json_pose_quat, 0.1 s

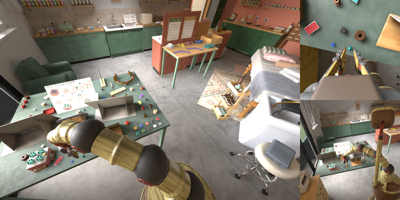R 531 529 80, 0 0 -100, 31 -95 0, 27. Base. Camera 53 167 949, 64 -29 -72, -41 -91 1
{"arm": {"position": [0.531, 0.529, 0.080], "rotation": [0.002, 0.988, 0.156, 0.001], "gripper": 0.027}, "base": [0.000, 0.000, 0.000]}

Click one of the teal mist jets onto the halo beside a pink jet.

{"arm": {"position": [0.530, 0.529, 0.072], "rotation": [0.000, 0.988, 0.155, 0.002]}}
